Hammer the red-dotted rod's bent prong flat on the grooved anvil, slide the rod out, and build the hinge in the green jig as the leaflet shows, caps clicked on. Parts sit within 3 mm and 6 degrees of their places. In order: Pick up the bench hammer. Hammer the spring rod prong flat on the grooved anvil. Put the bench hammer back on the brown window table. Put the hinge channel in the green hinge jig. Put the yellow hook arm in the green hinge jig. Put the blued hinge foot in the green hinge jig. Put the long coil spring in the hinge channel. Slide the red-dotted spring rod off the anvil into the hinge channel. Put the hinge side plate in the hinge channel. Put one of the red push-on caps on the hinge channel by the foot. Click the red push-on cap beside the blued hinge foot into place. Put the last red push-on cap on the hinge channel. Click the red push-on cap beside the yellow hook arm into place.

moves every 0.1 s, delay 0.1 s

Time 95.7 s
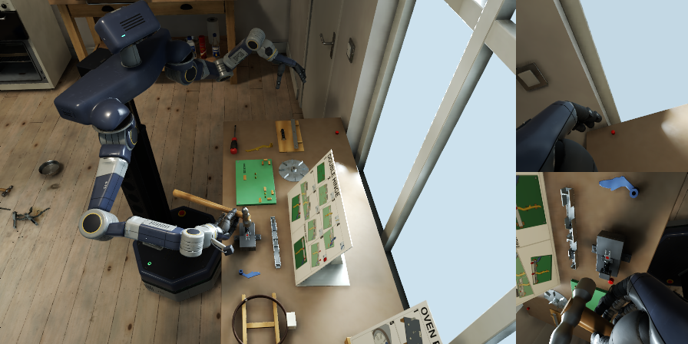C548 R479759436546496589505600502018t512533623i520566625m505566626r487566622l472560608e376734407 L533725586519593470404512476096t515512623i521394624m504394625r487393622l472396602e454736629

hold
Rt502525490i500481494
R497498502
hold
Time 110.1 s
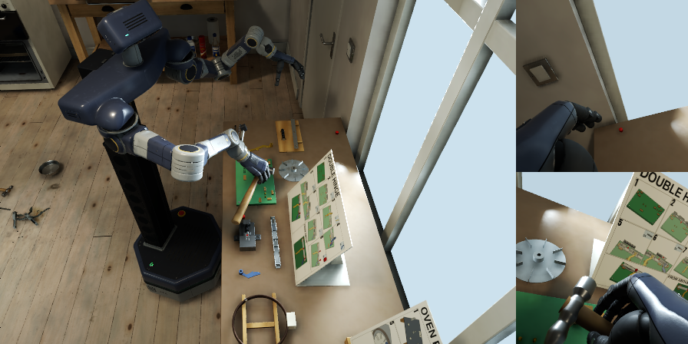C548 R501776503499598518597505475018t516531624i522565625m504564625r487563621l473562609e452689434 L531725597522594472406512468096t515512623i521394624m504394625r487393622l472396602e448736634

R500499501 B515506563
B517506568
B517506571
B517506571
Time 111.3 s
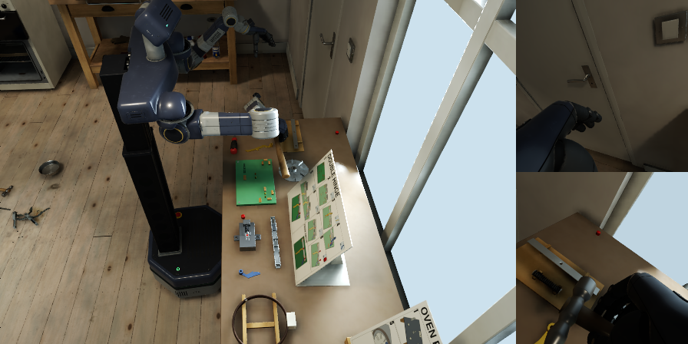C548 R517776559492598515598505519018t516531624i522564625m504564625r487563621l473562609e502689475 L505725657531593483428512432096t515512623i521394624m504394625r487393622l472396602e414736655

hold
hold
hold
R507498506
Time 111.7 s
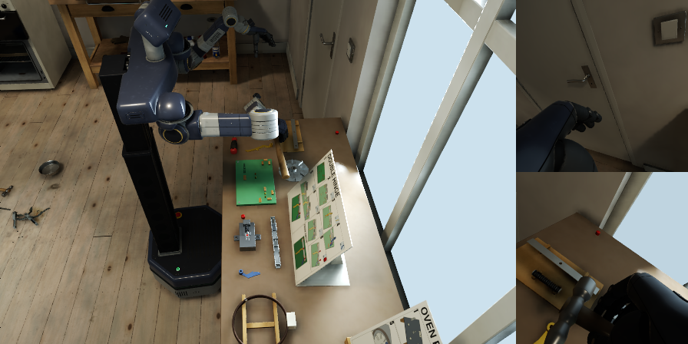C548 R517776558491598516598506519018t516531624i522564625m504564625r487563621l473562609e502690475 L505725657531593483428512432096t515512623i521394624m504394625r487393622l472396602e414736655

R516499513
R525499520e503507517
R531499525501499499500e503508522
R534499528e502507525
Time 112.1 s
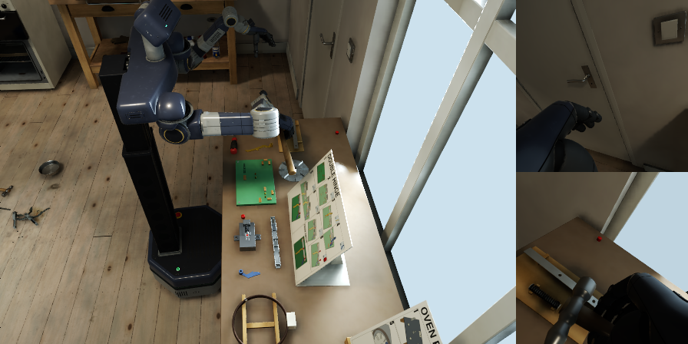C548 R526777566491598516598506519018t516531624i522565625m504564625r487563621l473562609e503692479 L505725656531593483428512432096t515512623i521394624m504394625r487393622l472396602e414736655

R536499528e501509527
R536499529501500499500e500513530
R536499527e499516530 Le501500500
R537499517501499498500e498515523
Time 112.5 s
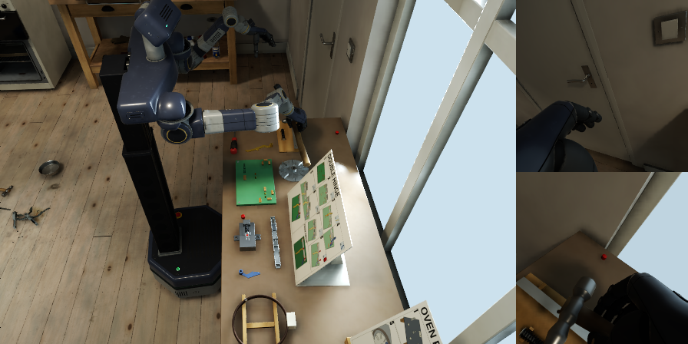C548 R544778581491598517598505520018t516531624i522564625m504564625r487563621l473562609e503698495 L505725657531593483428512432096t515512623i521394624m504394625r487393622l472396602e414736655

R538499505501499498500t499525490r501495498e498515515
R539499489e499514502
R538501477502500498500e501513494
R535507473e501516494
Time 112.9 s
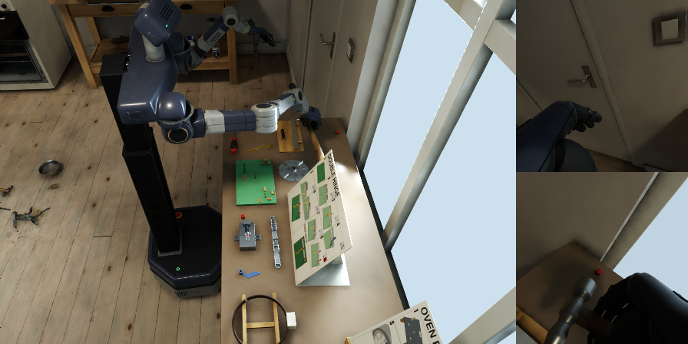C548 R559779580492598517598504521018t515531624i522564625m504564625r488563621l473562609e503703498 L505725657531593483428512432096t515512623i521394624m504394625r487393622l472396602e414736655

R528515478e498520499
R516524487e497522507
R506529494e496521511
R500526498
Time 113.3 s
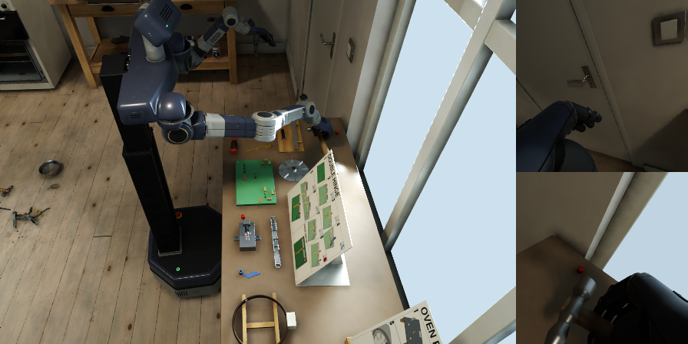C548 R570788573493598519598503521018t515531624i522564625m504564625r488563621l473562609e502711497 L505725656531593483428512432096t515512623i521394624m504394625r487393622l472396602e414736655

R499519498
R498509499
hold
hold
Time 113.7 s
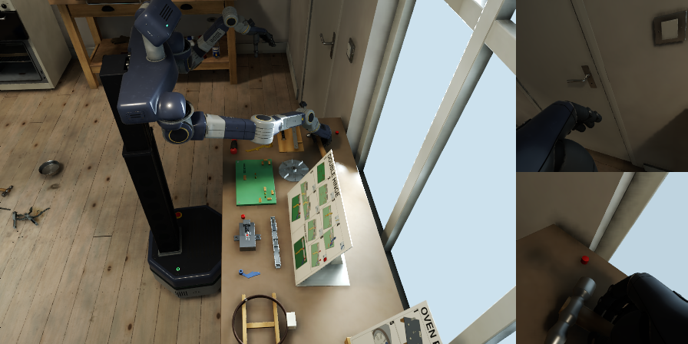C548 R570796573493598519598503521018t515531624i522564625m504564625r488563621l473562609e500717500 L505725656531593483428512432096t515512623i521394624m504394625r487393622l472396602e414736655

hold
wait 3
R498496498
hold
hold
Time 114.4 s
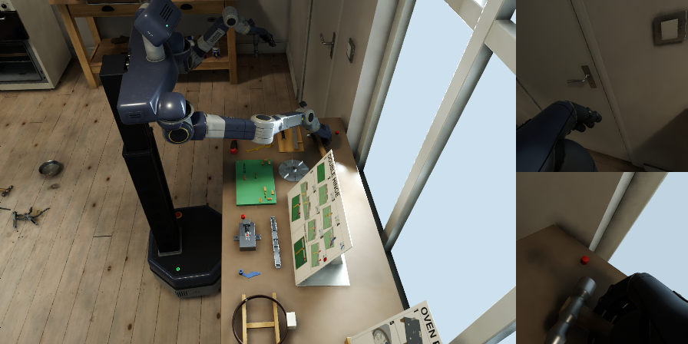C548 R570795573493598519598503521018t515531624i522564625m504564625r488563621l473562609e500717499 L505725657531593483428512432096t515512623i521394624m504394625r487393622l472396602e414736655

hold
R498502498
R498507498
R498508499
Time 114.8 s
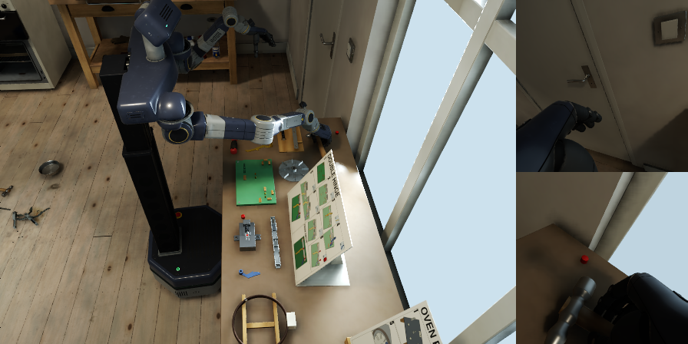C548 R570797572493598519598503521018t515531624i522564625m504564625r488563621l473562609e500718500 L505725657531593483428512432096t515512623i521394624m504394625r487393622l472396602e414736655

R498506499500499499500
R498505499
R499504498
R498502499
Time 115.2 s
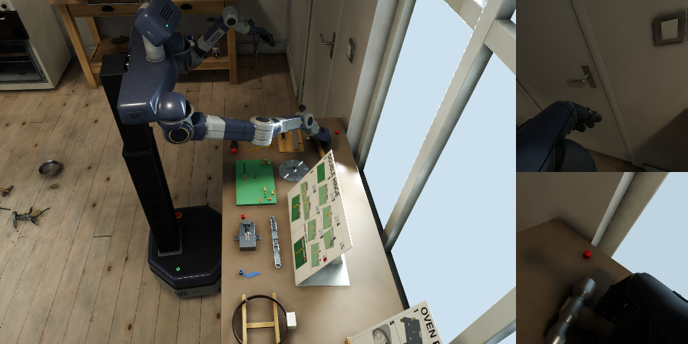C548 R570800572494598518598502522018t515531624i522564625m504564625r488563621l473562609e499720501 L505725657531593483428512432096t515512623i521394624m504394625r487393622l472396602e414736655

hold
hold
R499499498t499519494i499489497m501494498r500497499
Rt499507498i499496499m500498499r500499500
R498498498t500499500i500501500m500501500r500501500l500501500
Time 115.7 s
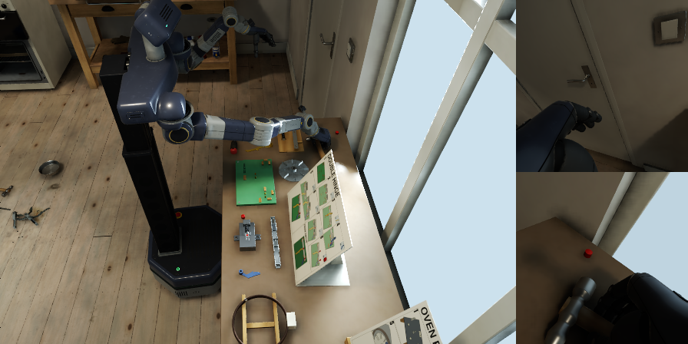C548 R570801572494598518598502522018t515531624i522564625m504564625r488563621l473562609e499721501 L505725656531593483428512432096t515512623i521394624m504394625r487393622l472396602e414736655

Rt500498500i500502500m500502500r500502500l500503500
Rt500498500i501503500m500503500r500504500l500504500
Rt500497500i500504500m500504500r500505500l500505500
Rt500494500i500505500m500505500r500505500l500508500
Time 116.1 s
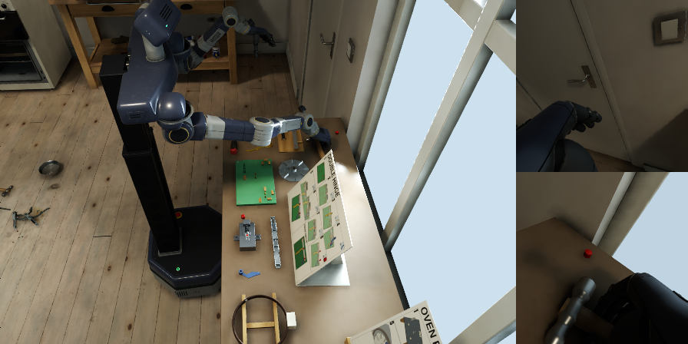C548 R570801572494598518598502522024t515528624i521567625m504566625r488565621l473564609e499721501 L505725656531593483428512432096t515512623i521394624m504394625r487393622l472396602e414736655

Rt500495500i499502500r500504500l500507500
Rt500497500i500501500
hold
hold
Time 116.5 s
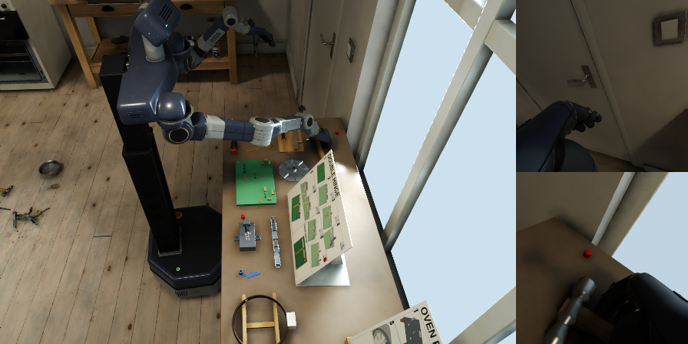C548 R570801572494598518598502522033t515523624i521571625m504571625r488571621l473573609e499721501 L505725657531593483428512432096t515512623i521394624m504394625r487393622l472396602e414736655

hold
R498489499l500501500
R499478499
R499467499e507478493
R498461499
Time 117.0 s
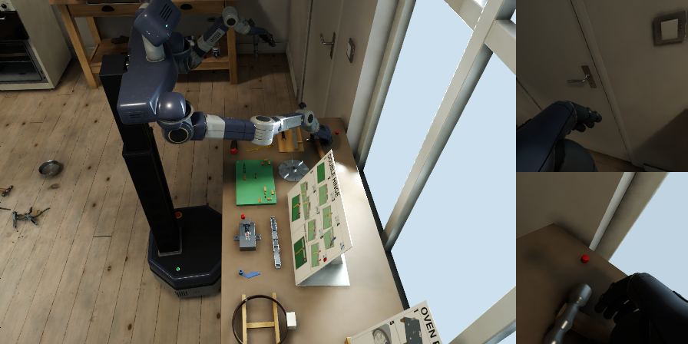C548 R570795572494598518598502522033t515523624i522571625m504571625r488571621l473573609e500718499 L505725657531593483428512432096t515512623i521394624m504394625r487393622l472396602e414736655

R498463498
R498470499
R499482499
hold
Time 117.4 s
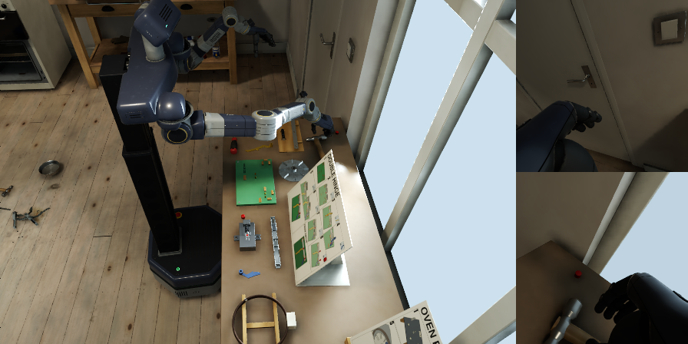C548 R570780573494598518598502522033t515522624i522571625m504571625r488571621l473573609e503708495 L505725656531593483428512432096t515512623i521394624m504394625r487393622l472396602e414736655

R499499499
hold
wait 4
R499500498
hold
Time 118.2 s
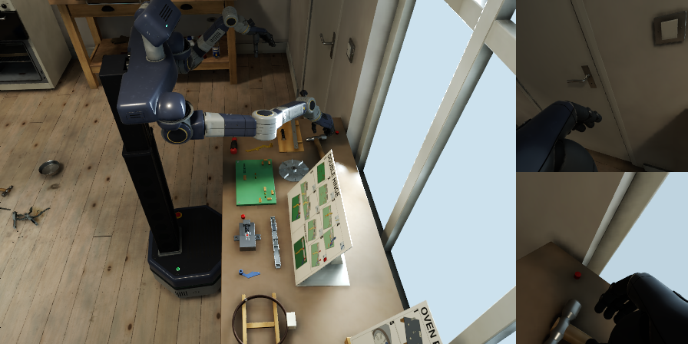C548 R570780572494598518598502522033t515522624i522571625m504571625r488571621l473573609e503707495 L505725656531593483428512432096t515512623i521394624m504394625r487393622l472396602e414736655

hold
hold
Rt500499501i500502501
Rt500492502i500511502m500506501r500495498l500499500
Rt500480502i501521502m501517502r501482487l502485496
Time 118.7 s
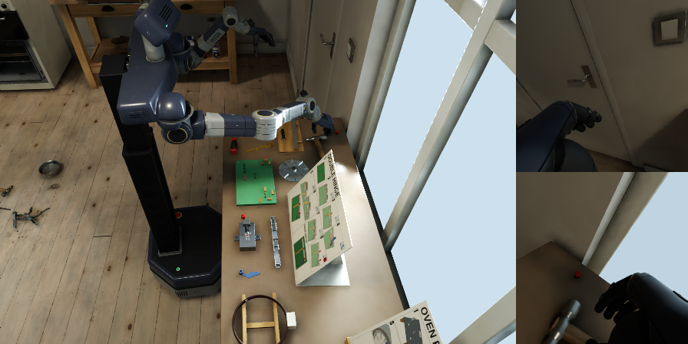C548 R570780572494598518598502522035t515522625i522572626m504571625r488571621l473573609e503708495 L505725656531593483428512432096t515512623i521394624m504394625r487393622l472396602e414736655

Rt500471499i502529499m502528501r502470467l506468480
Rt500474497m502528499r502475454l506468462
Ri501514497m501519498r501489461l503482460
Rt500493498m501509498l501496474
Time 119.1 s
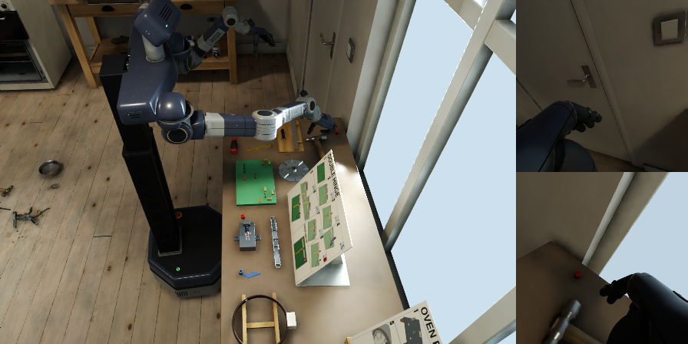C548 R570780572494598518598502522094t515492624i523602626m506601626r490539580l479539580e503708495 L505725656531593483428512432096t515512623i521394624m504394625r487393622l472396602e414736655

Rr500501493l500500490
Rr500500498l501500498
Rr500500498l500500498
Rr500500499
Rl500500498
Rl500500498
hold
Rl500501499
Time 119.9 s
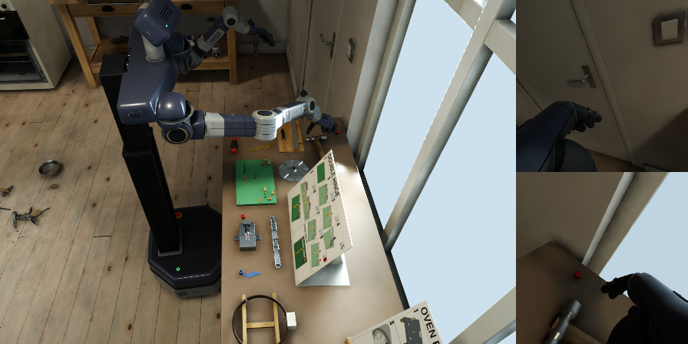C548 R570780572494598518598502522096t515488623i524606624m507606625r490540566l478538560e503708495 L505725656531593483428512432096t515512623i521394624m504394625r487393622l472396602e414736655

hold
R498499499e500507501
Re499514499
Re498519498
Re497521499
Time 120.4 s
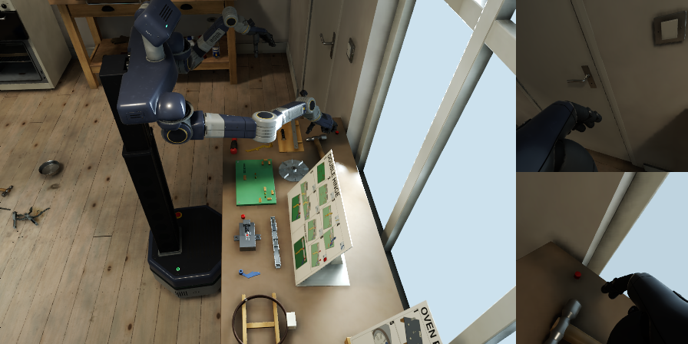C548 R570780572494598518598502522096t515488623i524606624m507606625r490540566l478539560e503710494 L505725657531593483428512432096t515512623i521394624m504394625r487393622l472396602e414736655

Re496521500
R499499499e496520503
Re495520504
Re494520505
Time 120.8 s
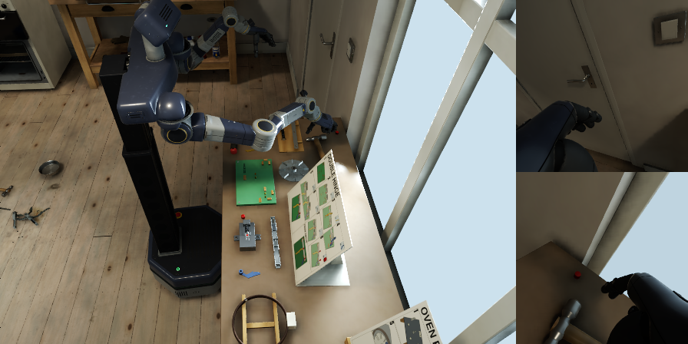C548 R570780572494598518598502522096t515488623i524606624m507606625r490540566l478539560e500721493 L505725656531593483428512432096t515512623i521394624m504394625r487393622l472396602e414736655

Re494519506
Re493518507
Re492518508
Re493516510
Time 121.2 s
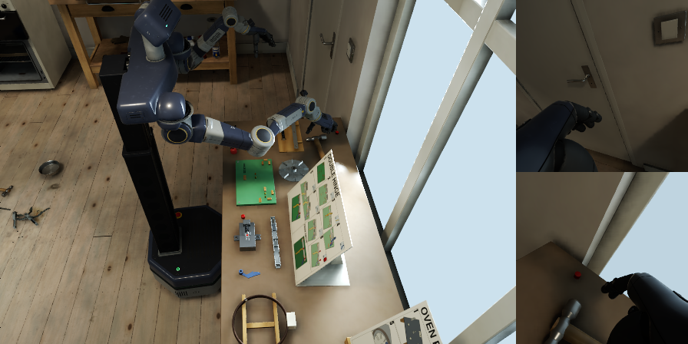C548 R570780572494598518598502522096t515488623i524606624m507606625r490540566l478539560e497729495 L505725656531593483428512432096t515512623i521394624m504394625r487393622l472396602e414736655

Re492515511
Re491515512
Re491513512
R498499498t500506501i500495501m500497500e492512512
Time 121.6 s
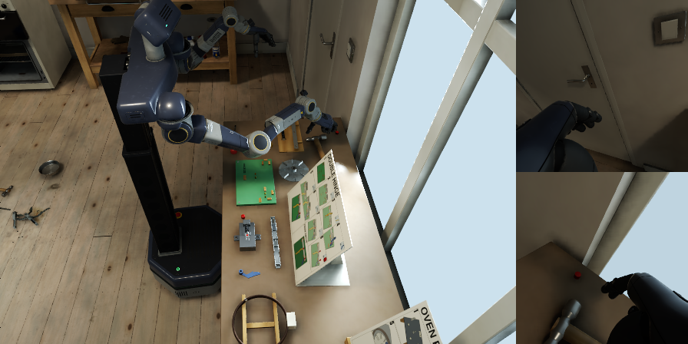C548 R570780572494598518598502522096t515488623i524606624m507606625r490540566l478539560e494735498 L505725657531593483428512432096t515512623i521394624m504394625r487393622l472396602e414736655

R493499490500501500500t500516501i500486501m500488500e493514500
R486499481t500516501i500485501m500487500
R479499469t500513500i500488500m500487500
R473499460499501500500t500513500i500489500m500488500
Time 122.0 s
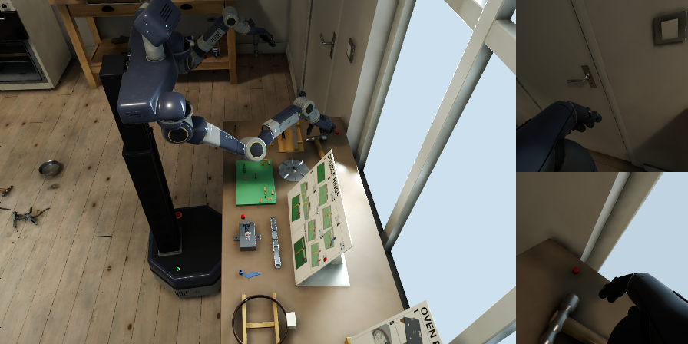C548 R567780569494598518598502521078t515501624i523593625m507596625r490540566l478539560e490742496 L505725657531593483428512432096t515512623i521394624m504394625r487393622l472396602e414736655

R470499456499502500500t500515500i500488500m500488500
R469500455t500515500i500488500m500488500
R468500455499501500500t500505500i500489500m500488500
R468500455t500502500i500495500m500490500
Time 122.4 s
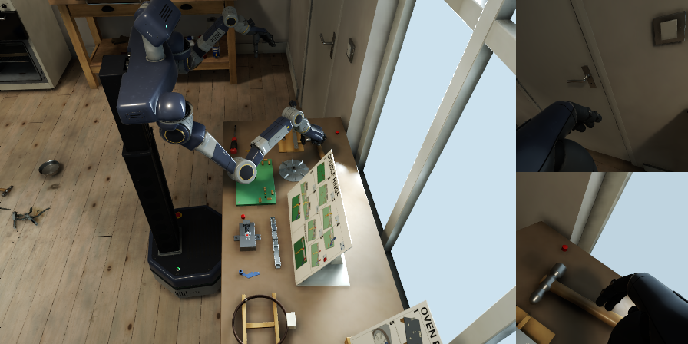C548 R555780550495598518598501518048t515518624i523579626m506582625r490540566l478539560e480755481 L505725656531593483428512432096t515512623i521394624m504394625r487393622l472396602e414736655

R469500455499501501500t500502500i500496500m500495500
R469500455m500497500
R469500454499501500500t500501500i500498500e463517485
R470501454t501509498i500494499m500494499r500500498l501500498
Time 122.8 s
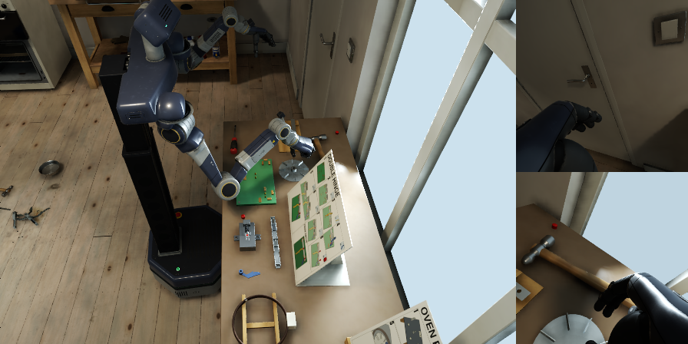C548 R541780527496598517599501516036t515521624i523572626m506572625r490540566l478539560e460767470 L505725656531593483428512432096t515512623i521394624m504394625r487393622l472396602e414736655

R475501452500501501500t500502500i500498500m500499500r500500499l501500500
R480500450500501501500t500499500i500501500m500501500r500500501
R484500448499501500500r500500501
R485500448
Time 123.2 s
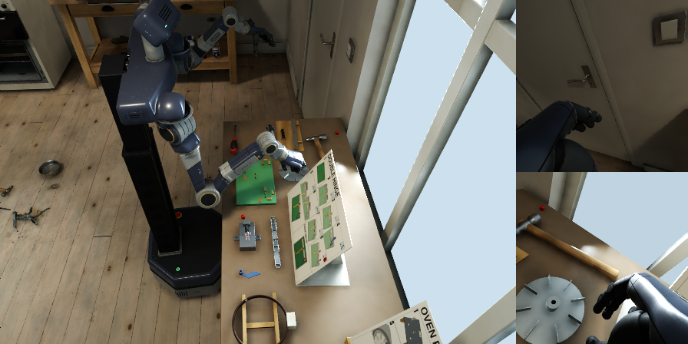C548 R532780509497598517599501514030t515524624i523569625m506570625r490540566l479539559e447772469 L505725656531593483428512432096t515512623i521394624m504394625r487393622l472396602e414736655

R485500447499501501500
R485500447
R486500447499501500500
R486500447
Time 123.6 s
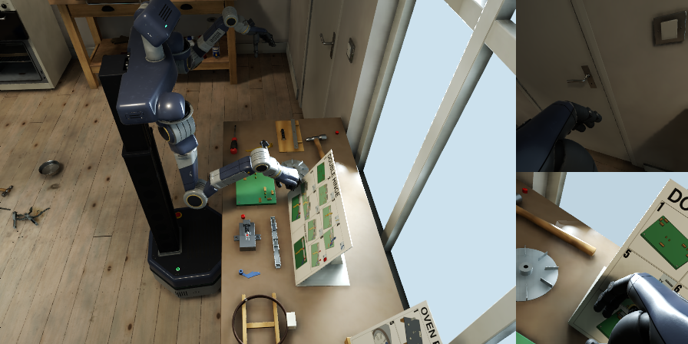C548 R526780486497599516599501513035t515522624i523571625m506572625r490540566l479539560e439774470 L505725656531593483428512432096t515512623i521394624m504394625r487393622l472396602e414736655

R485500448499502500500e494499492
R485500448
R485500448500501500500
R486499447500501500500
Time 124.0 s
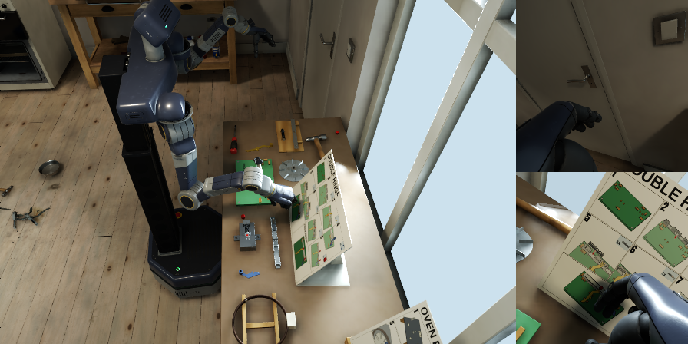C548 R520780462498599515599500510035t515522624i523571625m506572625r490540566l479539560e435774468 L505725656531593483428512432096t515512623i521394624m504394625r487393622l472396602e414736655

R486500447499502500500
R486500448
R486500449499501500500
R486502451499502500500
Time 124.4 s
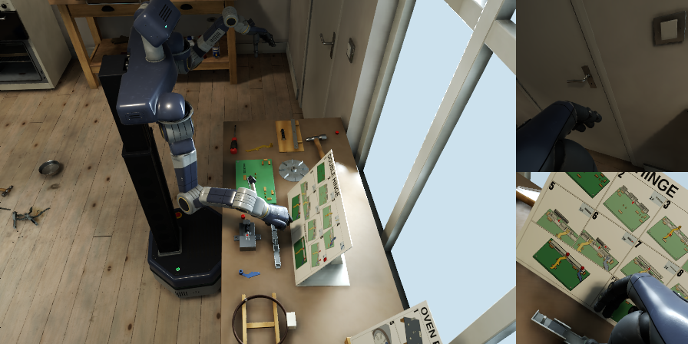C548 R515780439499599515600500509035t515522624i523571625m506572625r490540566l479539560e436772461 L505725656531593483428512432096t515512623i521394624m504394625r487393622l472396602e414736655

R489509464
R494517480
R497514492
hold
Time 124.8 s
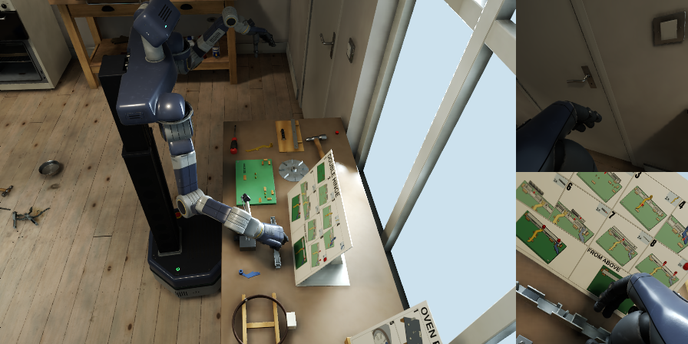C548 R510785423499599514600500507035t515522624i523571625m506572625r490540566l479539560e436770457 L505725656531593483428512432096t515512623i521394624m504394625r487393622l472396602e414736655

hold
hold
hold
hold
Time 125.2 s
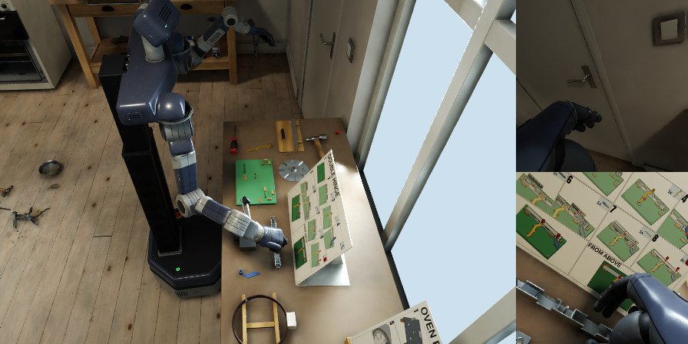C548 R510786423499599514600500507035t515522624i523571625m506572625r490540566l479539560e436770457 L505725656531593483428512432096t515512623i521394624m504394625r487393622l472396602e414736655

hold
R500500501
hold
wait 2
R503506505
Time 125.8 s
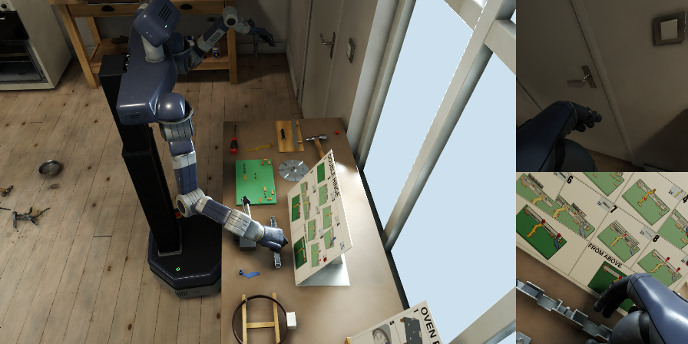C548 R511786423499599514600500507035t515522624i523571625m506572625r490540566l479539560e436770457 L505725656531593483428512432096t515512623i521394624m504394625r487393622l472396602e414736655

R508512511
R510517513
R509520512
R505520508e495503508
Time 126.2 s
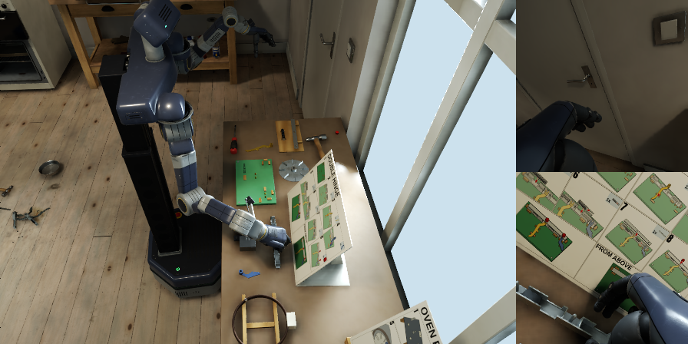C548 R515793428499599514600500507035t515522624i523571625m506572625r490540566l479539560e436772461 L505725656531593483428512432096t515512623i521394624m504394625r487393622l472396602e414736655

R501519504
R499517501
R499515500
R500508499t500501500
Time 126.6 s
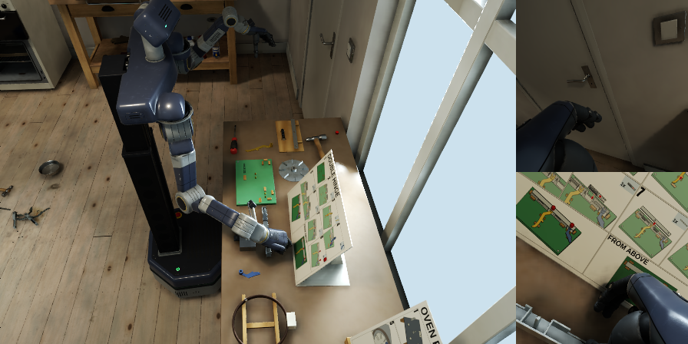C548 R515800429499599514600500507035t515521624i523571625m506572625r490540566l479539560e434772464 L505725656531593483428512432096t515512623i521394624m504394625r487393622l472396602e414736655

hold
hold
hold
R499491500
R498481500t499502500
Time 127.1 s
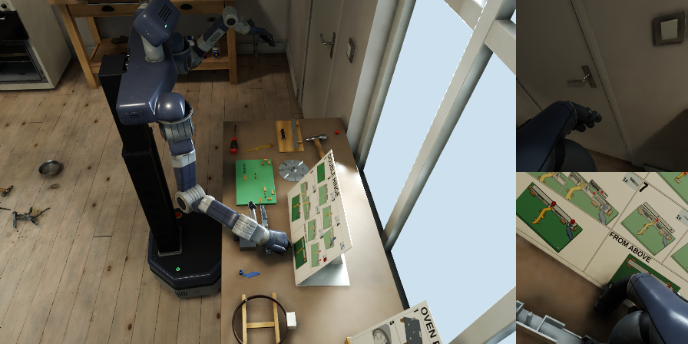C548 R515801429499599514600500507035t516521624i523571625m506572625r490540566l479539560e434773464 L505725656531593483428512432096t515512623i521394624m504394625r487393622l472396602e414736655

R495472502
R490470505t500500501
R479477511500498499500t500499500
R471487517500497500500
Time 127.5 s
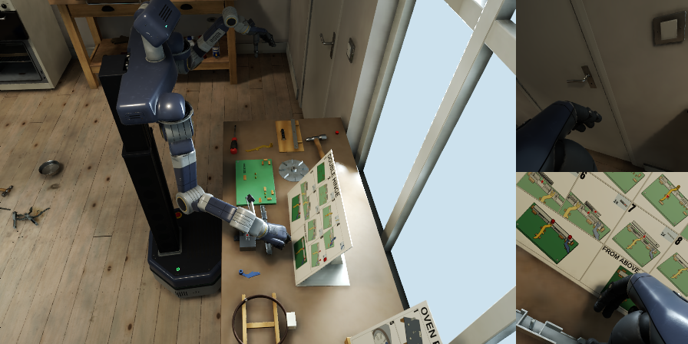C548 R513790430499599514600500507034t515523624i523571625m506572625r490540566l479539560e434772463 L505725656531593483428512432096t515512623i521394624m504394625r487393622l472396602e414736655

R473493516501497500500
R479496512
R488498506
hold
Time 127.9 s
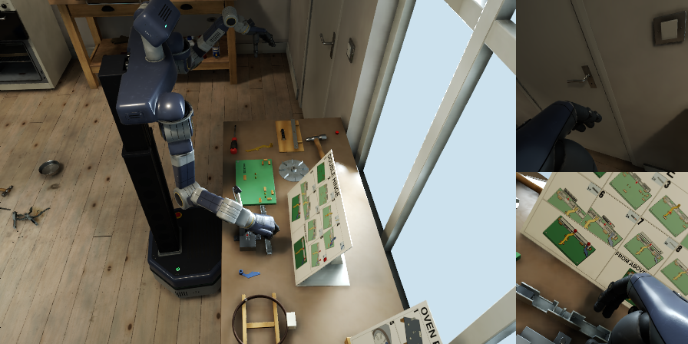C548 R502786437500599514599499510035t515522624i523571625m506572625r490540566l479539560e431774470 L505725656531593483428512432096t515512623i521394624m504394625r487393622l472396602e414736655

hold
hold
R504506505500499500500
R508512510
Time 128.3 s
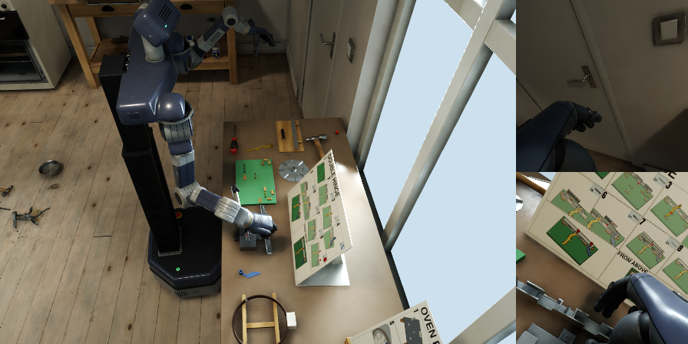C548 R502786437499599514599499510035t515522624i523571625m506572625r490540566l479539560e430774471 L505725656531593483428512432096t515512623i521394624m504394625r487393622l472396602e414736655

R510517513
R510519512500499500500
R507520508
R502519503
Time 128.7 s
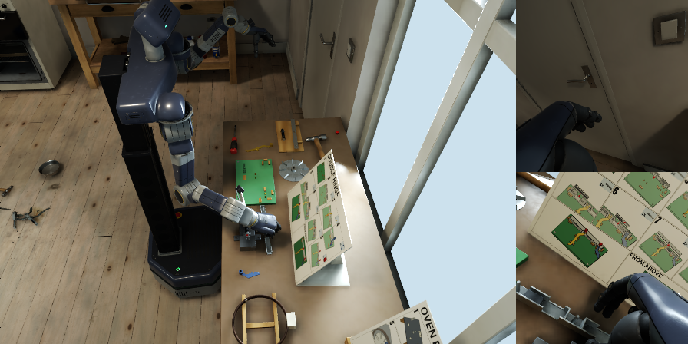C548 R506793442498599514599500512035t515522624i523571625m506572625r490540566l479539560e430775475 L505725656531593483428512432096t515512623i521394624m504394625r487393622l472396602e414736655

R500517501
R499515499
R499509499
hold
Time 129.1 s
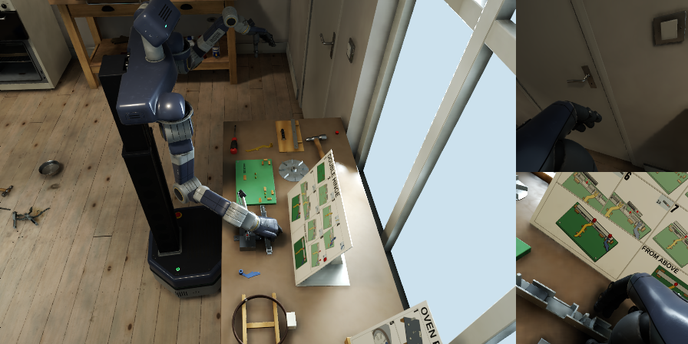C548 R507801443498599514599500512034t515522624i523571625m506572625r490540566l479539560e429775478 L505725656531593483428512432096t515512623i521394624m504394625r487393622l472396602e414736655

hold
hold
R499502500500500500500t500503500i500495500m500496500
hold
Ri500495500m500496500
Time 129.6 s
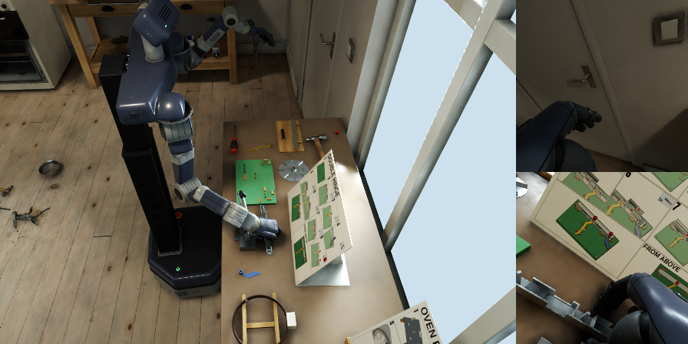C548 R507801443498599514599500512031t515523624i523569625m506570625r490540566l479539560e429775478 L505725656531593483428512432096t515512623i521394624m504394625r487393622l472396602e414736655

Rt500504500i500495500m500496500
Ri500495500m500496500
Rt500499500i500495500m500496500
Rt500499500i500501500m500496500
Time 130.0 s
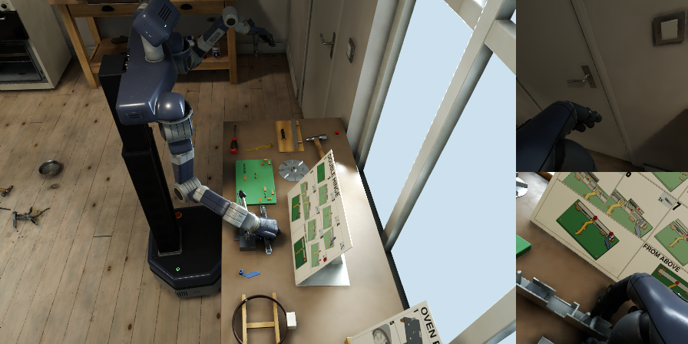C548 R507801443498599513599500512025t515524624i524563626m506565625r490540566l479539560e429775478 L505725656531593483428512432096t515512623i521394624m504394625r487393622l472396602e414736655

Rm500496500
Rm500495500
Rm500495500
Rt500504499i500497499m500499499l500500499
